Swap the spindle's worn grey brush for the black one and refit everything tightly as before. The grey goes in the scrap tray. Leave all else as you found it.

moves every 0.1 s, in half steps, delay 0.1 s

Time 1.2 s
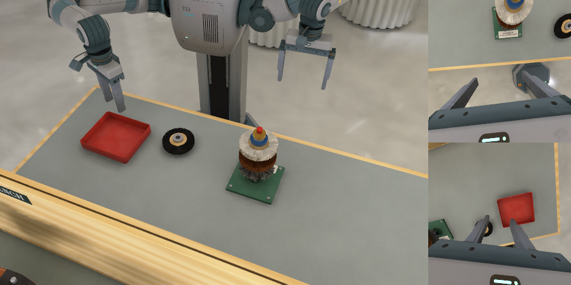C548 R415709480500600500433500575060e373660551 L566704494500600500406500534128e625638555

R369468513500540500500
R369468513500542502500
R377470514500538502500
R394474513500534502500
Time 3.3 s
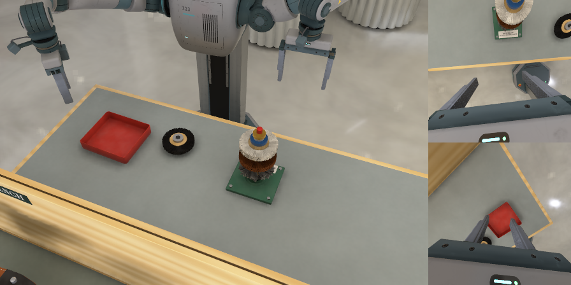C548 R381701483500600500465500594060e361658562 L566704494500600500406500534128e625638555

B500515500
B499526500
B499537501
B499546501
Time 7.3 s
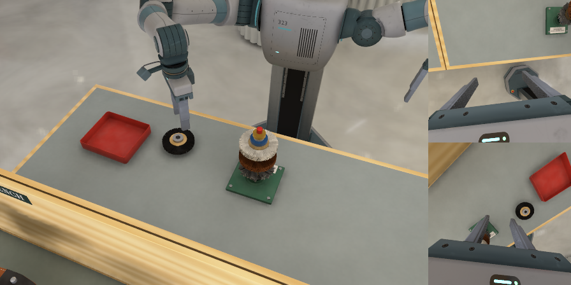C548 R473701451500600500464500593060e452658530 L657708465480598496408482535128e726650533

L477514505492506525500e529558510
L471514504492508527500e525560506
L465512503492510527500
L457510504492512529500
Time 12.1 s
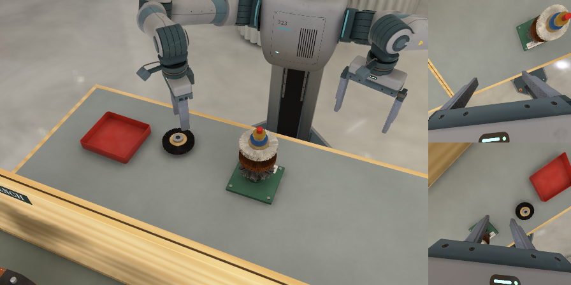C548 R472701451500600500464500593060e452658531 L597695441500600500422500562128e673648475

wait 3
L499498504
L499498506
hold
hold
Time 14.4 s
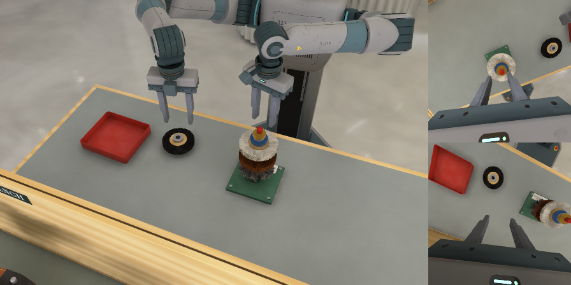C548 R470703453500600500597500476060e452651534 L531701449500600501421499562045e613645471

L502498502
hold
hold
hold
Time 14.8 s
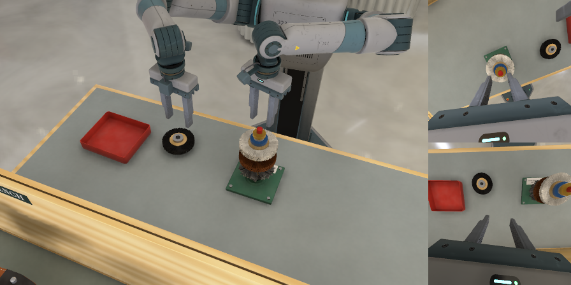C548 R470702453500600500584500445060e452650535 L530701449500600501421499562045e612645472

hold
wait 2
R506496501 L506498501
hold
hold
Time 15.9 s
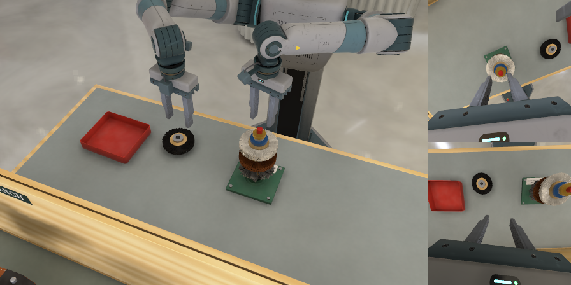C548 R471702453500600500584500445060e453650535 L530701449500600501421499562045e612645471

R504498503500576500500 L497530504
R504498501500606500500 L495544505
R504498501500614502500e516482498 L497546504
R502498500500616502500 L499546504
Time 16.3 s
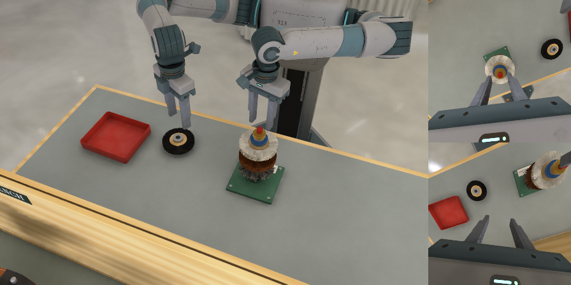C548 R471703453501600500555500417060e453649535 L530706449500600501421499562045e612647470

R502496502500610502500 L502540502
R504496503500580500500 L502528502
L502514502
R502498502500516500500
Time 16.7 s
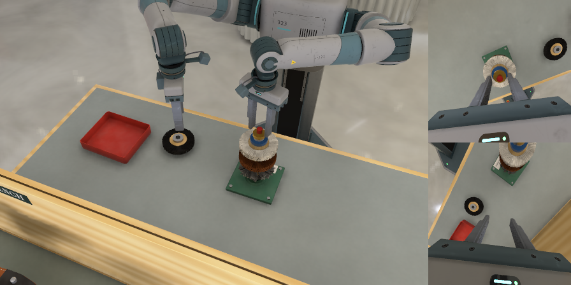C548 R471702453500600500502500400060e455646536 L529712450500600501422499562045e613650469

hold
hold
hold
L504498503500500500460
L502498502500500500460
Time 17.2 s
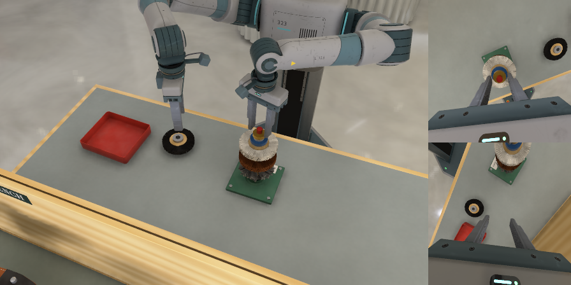C548 R471702453500600500498500400060e455645536 L529713450500600501421499562045e613651468

L502498502500500500460
hold
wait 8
L500484502
L502470500
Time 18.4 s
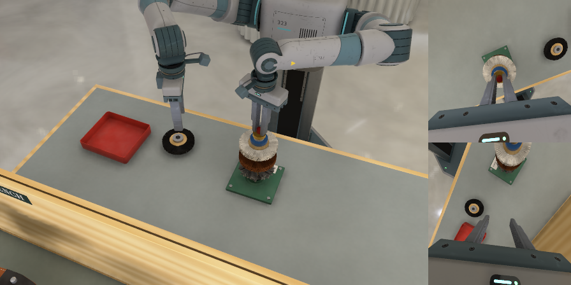C548 R471702452500600500498500400060e455645536 L529713450500600501421499562016e612651468

L512452500e501478510
R508496503 L529446496
R536498501 L564462487
R571500498 L600480475
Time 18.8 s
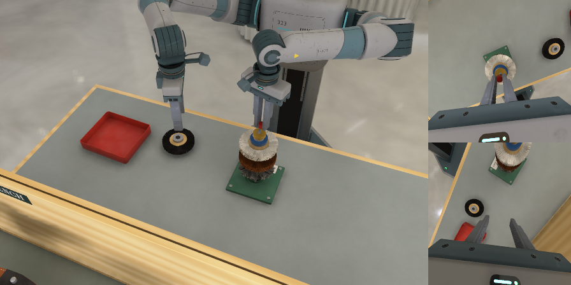C548 R471702453500600500498500400060e455645536 L531706449500600501422499562016e613648470

R610502495 L625498469e609504483
R632502494 L636508466
R644502496 L631528470
R644502496 L621550474
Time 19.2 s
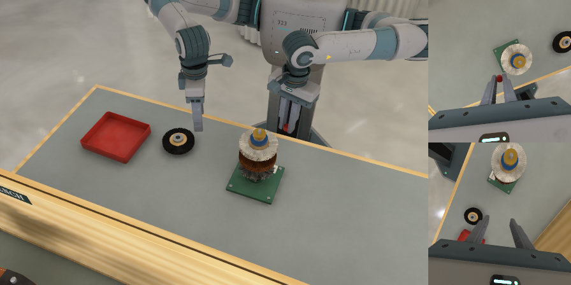C548 R488703451500600500499500400060e460643533 L551706444499600501421499562016e630647468

R646502496e575484456 L604578478e595546485
R644504494e581486457 L590596480e581552485
R644504496 L577610484e569556485
R638506497 L569614485
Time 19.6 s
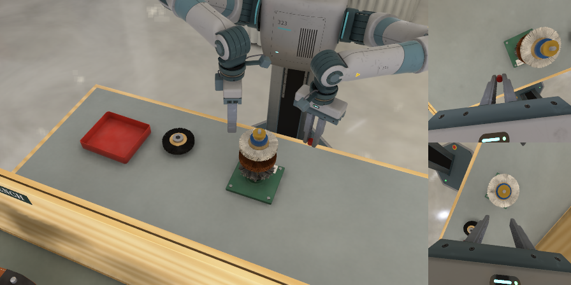C548 R512704450499600500498500400060e471640527 L568718440499600501421499562016e648653465

R607514499 L564618487
R571524500 L564618487
R532522500 L562618486
L558618488e547562494
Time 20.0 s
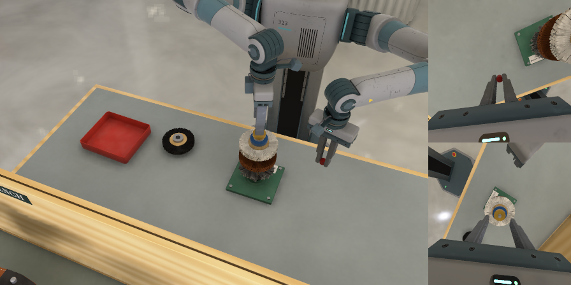C548 R529707449499600500499500400060e482639521 L579738437499600501422499562016e658664463

L547616492
R499500504 L537612495498500500500
L522604499
L510596499
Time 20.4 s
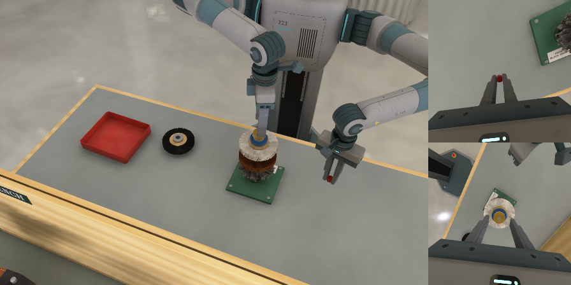C548 R530708449500600500498500400060e482639521 L587758435500600501421499562016e666674462

L504580503
L500562502e487534490
L499536504e491516495
L497516504
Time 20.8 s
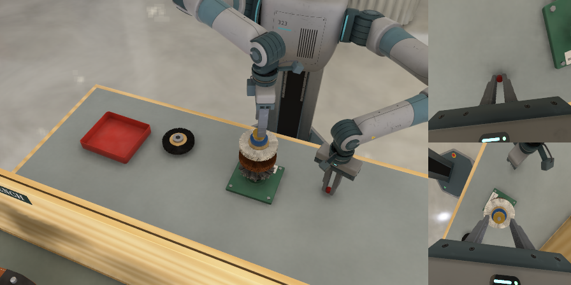C548 R530708449500600500498500400060e482639521 L588771435500600501422499562016e666682461

hold
hold
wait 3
R495498503
R494498503
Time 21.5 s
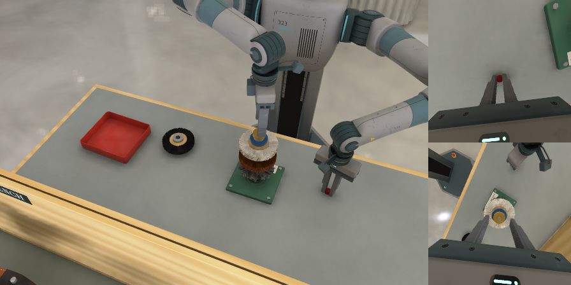C548 R530708449500600500498500400060e482639521 L588772435500600501422499562016e666682461

hold
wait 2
L500500502
hold
R497500504 L500500502500500500528
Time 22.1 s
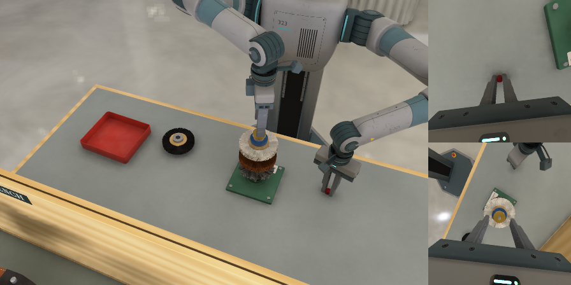C548 R529708449500600500499500400060e482640521 L588772435500600501422499562016e666682461

R497512504
R499532504
R499546504
R499552504
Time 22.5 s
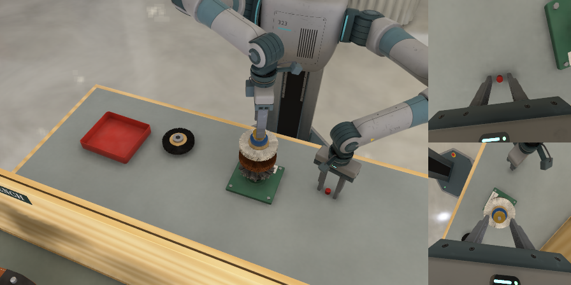C548 R529710449500600500498500400060e481640521 L588773435500600501422499562044e666682461

R497540504 L498482502
L500464502
R499508504 L500460502
hold
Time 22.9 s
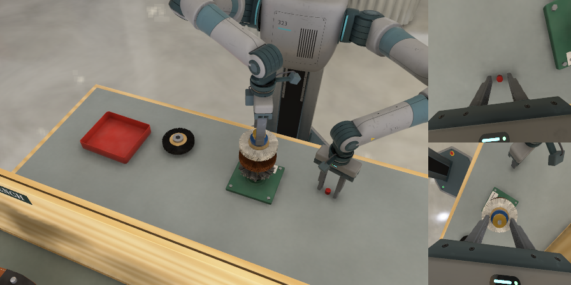C548 R529717449500600500498500400060e480643519 L588771435499600501422499562044e666681461

L499488504
hold
R500498502500498500460
R500498502500498500460
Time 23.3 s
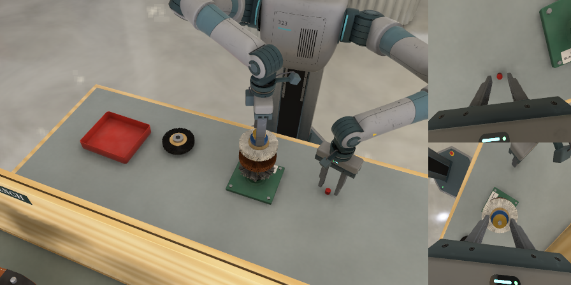C548 R529717450500600500498500400060e480643519 L588768435500600501422499562044e666680461

R499498504500500500460
R500498502500500500490
R500498502500500500490
R500498502500500500490
hold
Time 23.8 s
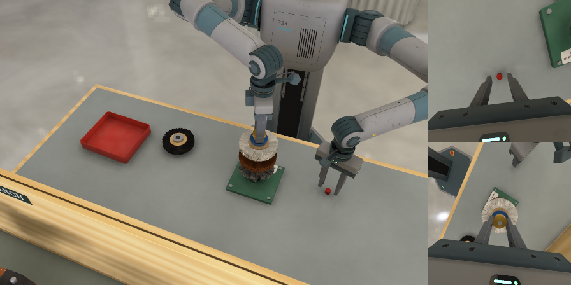C548 R529717450500600500499500400036e480643519 L588767435500600501422499562044e666680461

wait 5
L498498502
hold
hold
hold
R498496502500484500500 L500468502500500500540
R498494502500462500500 L500438502500500500540
R498494502500424500500 L500400502500500500540
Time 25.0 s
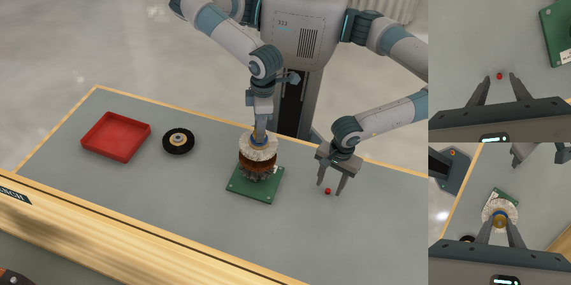C548 R529717450500600500502500400036e480643519 L587766435500600501422499562071e666680461

R500494502500390500500 L500380502500500500540e496444512
R500494502500368500500 L500368502500500500540e496434516
R499494504500358498500 L500364502500500500513
R499494504500356498500 L500364502
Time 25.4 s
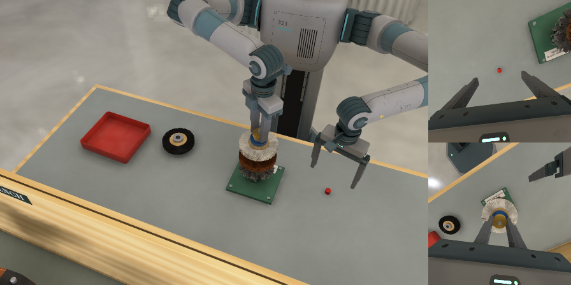C548 R529717450500600500558500418036e478647518 L587746435499600500422499562127e667671464

R497494504500358498500 L500364502
R497494504500358498500e492534487 L499362504e484440516
R497496504500358500500 L499364504e479438517
R497496504500358498500 L497376504
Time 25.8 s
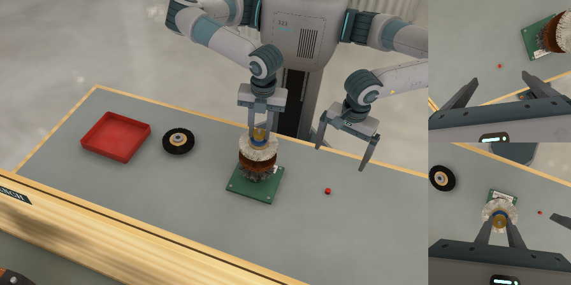C548 R529717449500600500599500486036e475653516 L588724435499600501421499562127e667661467

R497496504500358500500 L497396504
R497496504500358500500 L499432504
R497496504500356500500
R497496504500356500500
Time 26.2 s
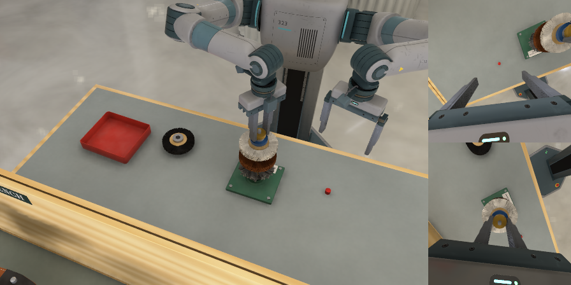C548 R529717449500600500578500562036e474658514 L588708435499600501421499562127e665653470

R497496504500358500500
R497496504500358500500e499526490
R497496504500358500500
R497496504500358500500
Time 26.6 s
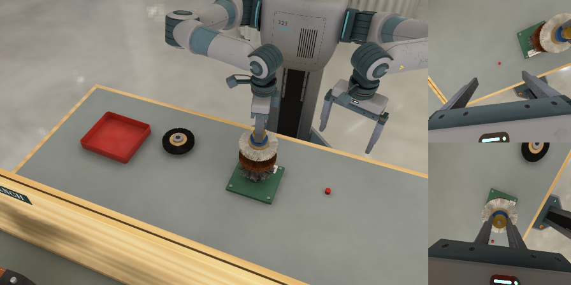C548 R529717450500600500509500600036e473663513 L588708435499600501421499562127e665652470

R497496504500358500500
R495496503500358500500
R496496501500356500500
R496496501500356500500e505518491
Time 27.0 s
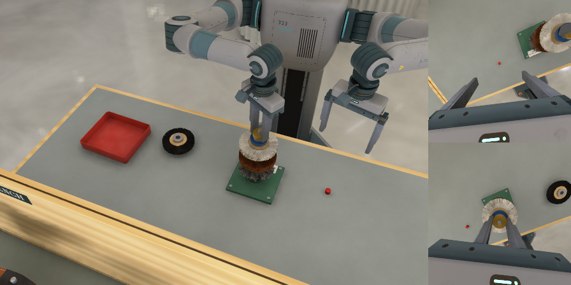C548 R529717450500600500434500575036e473666512 L588708435499600501421499562127e665652470

R498496502500356500500
R498496502500358500500
R498496502500366500500
R498496502500402500500
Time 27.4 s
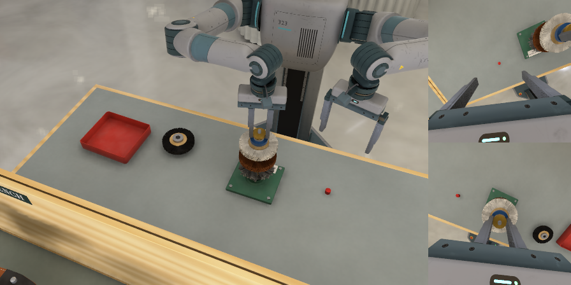C548 R529717450500600500400500503036e473669511 L588708435499600501421499562127e665652470

hold
hold
hold
hold
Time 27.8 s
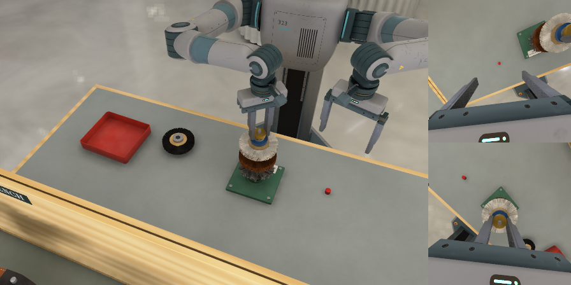C548 R529717450500600500405500470036e473671510 L588708435499600501421499562127e665652470

hold
R498498502500500500518
hold
hold
R499498504
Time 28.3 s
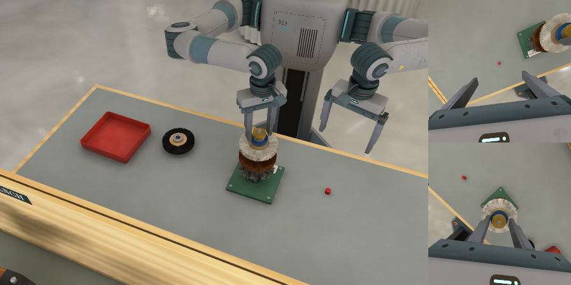C548 R529717449500600500405500470054e473671510 L588708435499600501421499562127e665652470

R499498504500510500500e504486503
R499498504500526500500e503470508
R499500504500556500500
R499500504500592500500
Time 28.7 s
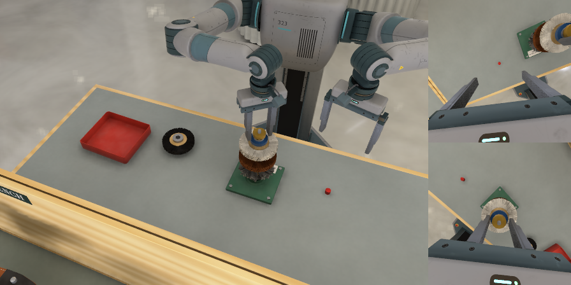C548 R529717450500600500403500478054e473669511 L588708435499600501421499562127e665653470

R500500502500620500500
R500498502500636500500e505478505
R500498502500642500500
R499496504500644500500
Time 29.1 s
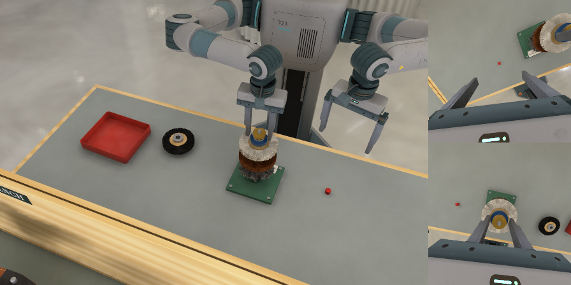C548 R529717449500600500409500542054e473665512 L588708435499600501421499562127e665652470

R497498504500644500500
R498498502500644500500
R498498502500644500500
R500498502500646500500e509472507
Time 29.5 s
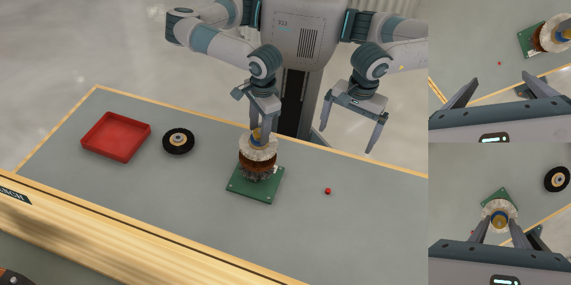C548 R529717450500600500469500595054e473661513 L588708435499600501421499562127e665652470

R501496504500644500500
R499498504500644502500
R499498504500642500500
R500498502500638500500
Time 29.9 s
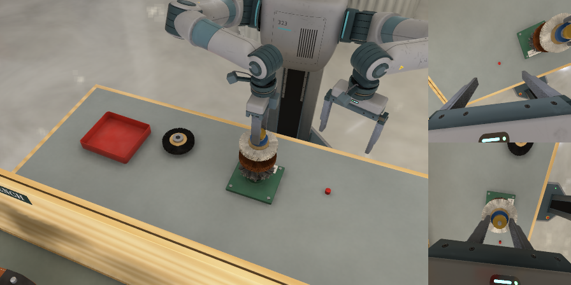C548 R529717450500600501549500587054e475656515 L588708435499600501421499562127e665652470

R498498502498636500500
R499498504500638500500
R499498504500640502500
R499496504500642500500
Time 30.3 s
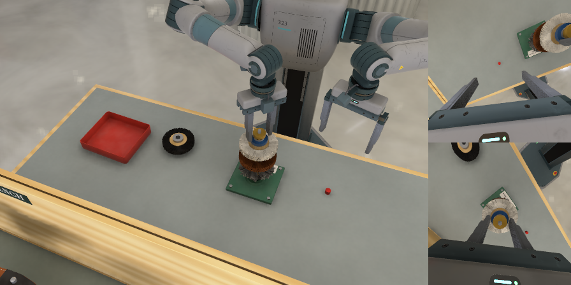C548 R529717450500600500596500527054e476652516 L588708435499600501421499562127e665652470

R498498502500644500500
R498498502500644500500
R498498502500644500500
R499498504500644502500
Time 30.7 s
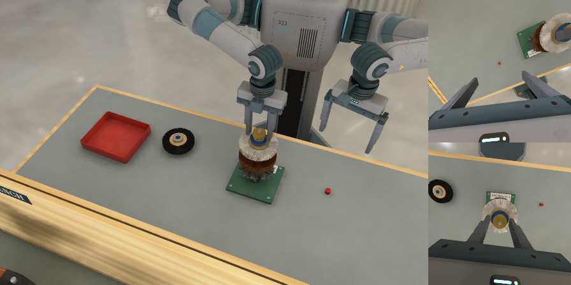C548 R529717450500600501585500448054e478647518 L588708435499600501421499562127e665652470

R499498504500644502500
R499498504500644502500
R500496502500644500500
R500496502498644500500e533462511
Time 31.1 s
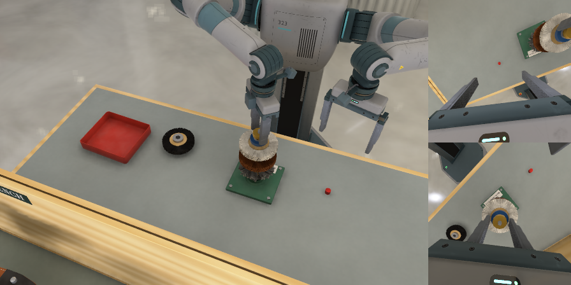C548 R529717450500600500520500402054e482641520 L588708435499600501421499562127e665652470

R500498502500628500500
R497498504500586500500
R497498504
hold
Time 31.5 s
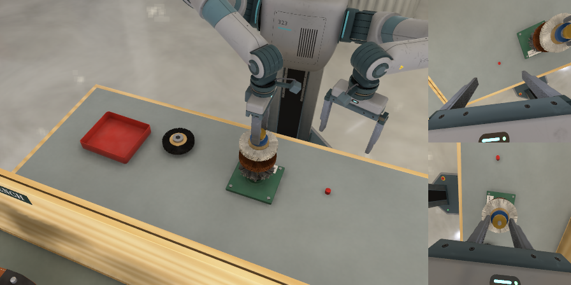C548 R529717450500600500456500410054e486635522 L588708435499600501421499562127e665652470

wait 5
R499498504
hold
hold
R500498502500500500460
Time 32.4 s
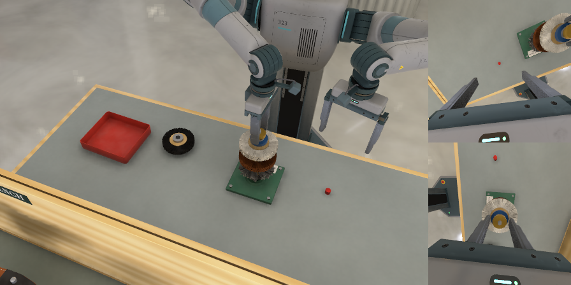C548 R529717450500600500454500411054e486634522 L588708435499600501421499562127e665652470

R500498502500500500460
R499498504500500500464
hold
R499496504500494500500
R499494504500480500500
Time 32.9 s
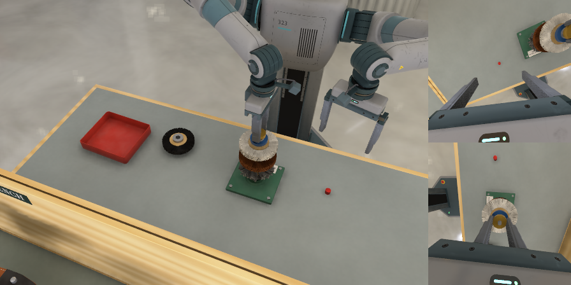C548 R529717450500600500454500411036e487634522 L588708435499600501421499562127e665652470

R499494504500452500500
R499492504500416500500
R499492504500384500500
R499492504500366500500
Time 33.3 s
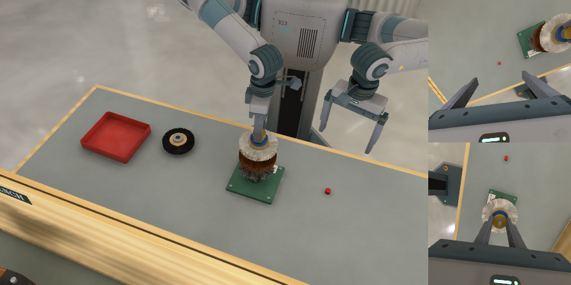C548 R529717450500600500482500402036e485636522 L588708435499600501421499562127e665652470

R499492504500358500500
R499494504500356498500e480540483
R499494504500356498500 L499496504
R499494504500356498500
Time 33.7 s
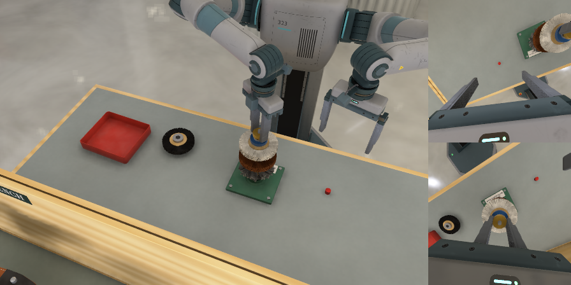C548 R529717450500600500559500419036e480642519 L588708435499600501421499562127e665652470

R499494504500356498500
R499494504500356498500
R499494504500356498500
R499494504500356498500
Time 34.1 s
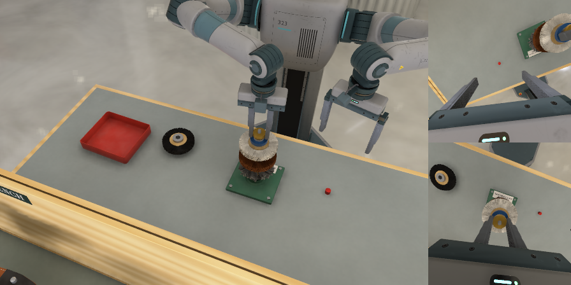C548 R529717449500600500599500488036e477648517 L588708435499600501421499562127e665652470

R499494504500356498500
R499494504500356500500e496530487
R499494504500354500500
R499494504500354500500
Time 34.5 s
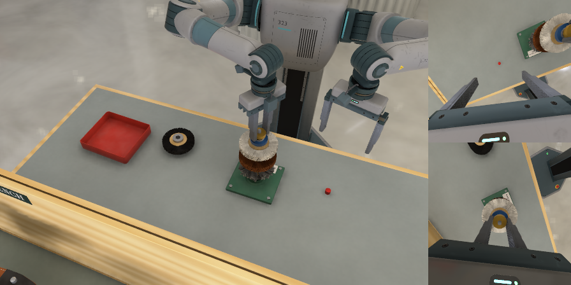C548 R529717450500600500577501564036e475654515 L588708435499600501421499562127e665652470

R499494504502354500500
R497494504502356500500
R497494504500356500500
R497494504500356500500
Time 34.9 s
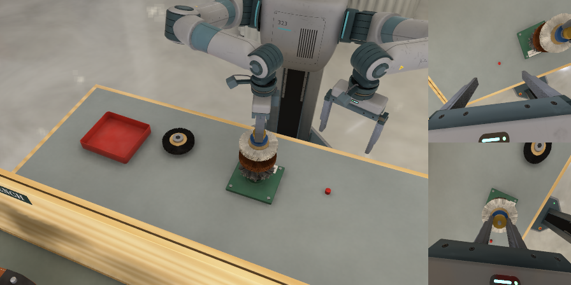C548 R529717450500600500505500600036e474659514 L588708435499600501421499562127e665652470

R497494504500356500500e504522488
R497494504500356500500
R497494504500356500500
R497496504500356500500
